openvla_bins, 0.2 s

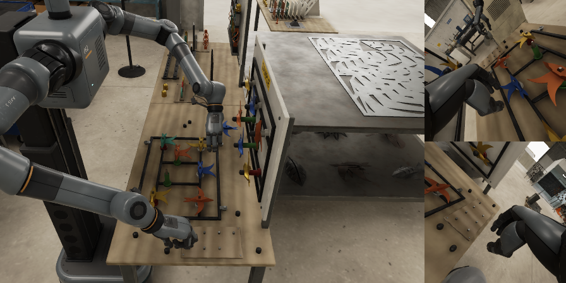R -98 290 892, -2 78 62, 98 -10 15, 26, tips 16 25 124, 25 68 125, 6 68 124, -13 40 66. L -2 16 1268, 2 82 57, -1 -57 82, 28, tips 17 -24 124, 25 -69 125, 6 -70 125, -13 -40 66. Base. Camera 913, 4 -79 -62

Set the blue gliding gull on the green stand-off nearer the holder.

128 128 128 128 128 128 71 128 128 128 128 128 128 128 128 128 128 128 128 134 107 159 127 128 126 76 128 128 128 128 128 128 128 128 128 128 128 128 128 128 128
